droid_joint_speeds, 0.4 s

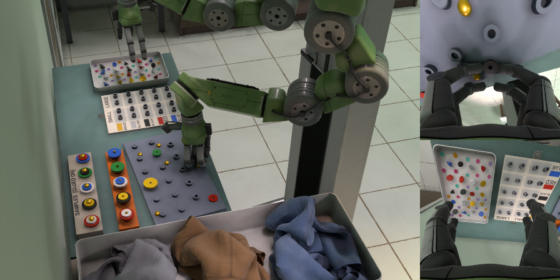R joints 35 -28 96 46 117 152 -8, 395 -418 164, 0 0 -100, 0 100 0, 126, tips 18 -74 147, 18 74 147, -18 74 147, -18 -74 147. L joints -35 -38 80 53 45 -127 138, 334 15 7, -10 6 -99, -53 -85 0, 21, tips 18 19 130, 18 -19 130, -18 -14 130, -18 14 129. Torso joints 715. Base. Camera 803 1208 1174, -30 -70 -65, -92 38 0

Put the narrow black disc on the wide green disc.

[0.00, 0.00, 0.00, 0.00, 0.00, 0.00, 0.00, 0.00, 0.000, 0.000, 0.000, 0.000, 0.000, 0.000, 0.000, 0.000, 0.000, 0.000, 0.000, 0.000, 0.00, -0.05, 0.13, -0.01, 0.07, -0.11, 0.07, 0.97, 0.000, -0.008, -0.001, 0.000, 0.008, 0.001, 0.000, 0.008, -0.001, 0.000, -0.008, -0.001, 0.000, 0.000, 0.000, 0.000]
